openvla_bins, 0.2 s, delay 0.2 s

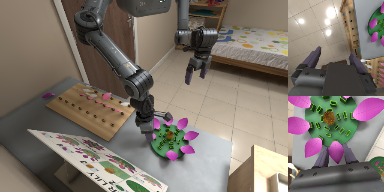R 29 171 645, 17 73 66, -6 68 -73, 46. L 264 -89 731, 2 74 67, -86 35 -36, 94. Base. Camera 1421, -2 -74 -67

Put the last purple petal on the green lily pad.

125 121 123 128 128 128 150 128 128 128 128 128 128 255 128 128 128
